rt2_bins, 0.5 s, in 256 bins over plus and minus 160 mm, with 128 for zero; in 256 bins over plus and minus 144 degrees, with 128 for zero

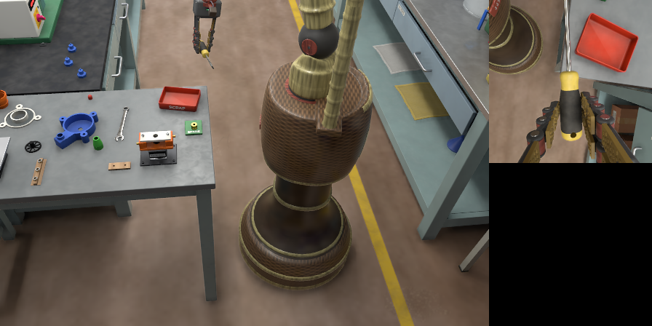R 440 -161 997, 12 17 -98, 90 39 18, 32. Base. Camera 140 1290 1974, 6 -67 -74, -99 -11 2

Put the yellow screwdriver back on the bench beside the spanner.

0 177 191 117 126 126 126 255 128 128 128
